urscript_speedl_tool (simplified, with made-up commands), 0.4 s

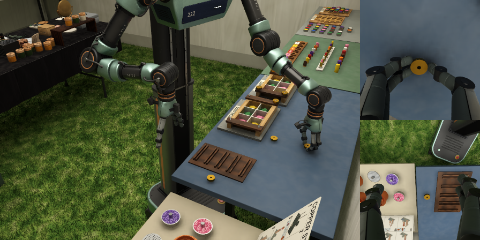R -64 689 969, 0 100 0, 48 0 88, 126, tips 0 -75 146, 12 74 147, -12 74 147. L 515 864 1097, 0 100 0, -24 0 97, 25, tips 0 22 145, 12 -21 147, -12 -20 146. Base. Camera 881, -2 55 84, 100 4 0

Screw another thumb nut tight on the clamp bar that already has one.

right: speedl(in_tool([0.000, 0.000, 0.000, 0.00, 0.00, 0.00]), a=5)
right: rq_move(0)
right: set_thumb([0.000, 0.000, 0.000])
right: set_index([0.000, 0.000, 0.000])
right: set_middle([0.000, 0.000, 0.000])
left: speedl(in_tool([0.001, 0.004, -0.020, 0.00, -0.01, -0.02]), a=5)
left: rq_move(246)
left: set_thumb([0.000, -0.037, -0.016])
left: set_index([0.000, 0.031, -0.013])
left: set_middle([0.000, 0.026, -0.011])
set_base([0.000, 0.000, 0.000])
